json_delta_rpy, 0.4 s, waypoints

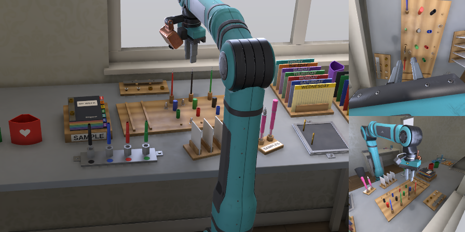R 582 205 189, 1 -2 -100, -78 -62 0, 23. Camera -1189 -23 1047, 84 13 -52, 17 -98 3

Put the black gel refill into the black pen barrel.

{"arm": {"position": {"x": 11.5, "y": -6.5, "z": -53.7}, "rotation": {"roll": 1.5, "pitch": 1.1, "yaw": -1.1}}}
